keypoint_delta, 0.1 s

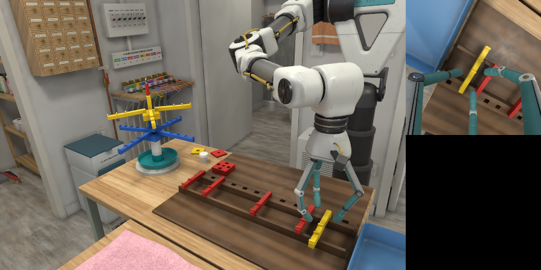R 236 416 513, 0 100 0, -79 0 61, 50, tips 0 -31 199, 27 16 199, -27 15 199. Base. Camera 1339, -3 38 93, 100 7 0

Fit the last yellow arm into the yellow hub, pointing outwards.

R499504500498501501505501496t500502500i499499500m501499500 B500500500
